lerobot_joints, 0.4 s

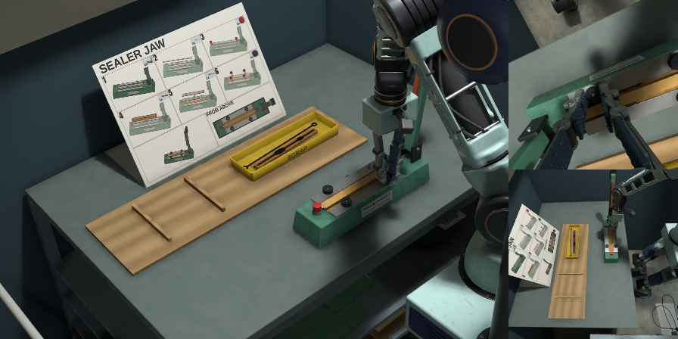R joints -29 27 -53 123 32 44 143, 406 -106 88, 0 0 -100, 13 99 0, 21. Torso joints 373. Base. Camera -523 875 1151, 65 -45 -61, -61 -79 -8
{"j1.pos": -29.5, "j2.pos": 27.2, "j3.pos": -53.2, "j4.pos": 123.2, "j5.pos": 31.8, "j6.pos": 44.1, "j7.pos": 143.2, "grip.pos": 15, "t1.pos": 373.2, "forward.pos": 0.0, "left.pos": 0.0, "turn_left.pos": 0.0}

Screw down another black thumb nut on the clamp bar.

{"j1.pos": -22.9, "j2.pos": 23.6, "j3.pos": -44.4, "j4.pos": 123.1, "j5.pos": 24.2, "j6.pos": 42.0, "j7.pos": 112.6, "grip.pos": 26, "t1.pos": 373.3, "forward.pos": 0.1, "left.pos": 0.0, "turn_left.pos": 0.0}
